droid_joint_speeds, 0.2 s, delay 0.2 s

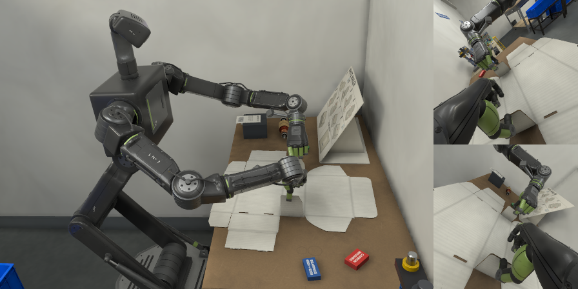R joints 61 28 -58 62 100 -71 -67, 561 -104 76, 1 14 -99, 4 99 14, 25, tips 16 20 105, 16 76 108, 6 43 74, -10 40 66, -21 39 60. L joints 60 24 -55 60 97 -73 -67, 562 89 76, 0 -14 -99, -3 99 -14, 25, tips 16 -20 105, 16 -76 108, 6 -43 75, -10 -40 66, -21 -39 60. Torso joints 387. Base. Camera 627 -1203 884, -23 85 -48, 97 20 -11

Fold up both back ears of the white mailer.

[-0.14, -0.10, 0.01, -0.17, -0.04, 0.10, -0.18, 0.70, 0.000, -0.006, 0.001, 0.000, 0.000, 0.000, 0.000, 0.000, 0.000, 0.000, 0.000, 0.000, 0.000, 0.000, 0.000, -0.12, -0.11, 0.00, -0.19, -0.04, 0.11, -0.19, 0.70, -0.002, 0.005, 0.001, 0.000, 0.000, 0.000, 0.000, 0.000, 0.000, 0.000, 0.000, 0.000, 0.000, 0.000, 0.000, 0.001, 0.000, 0.000, 0.00]
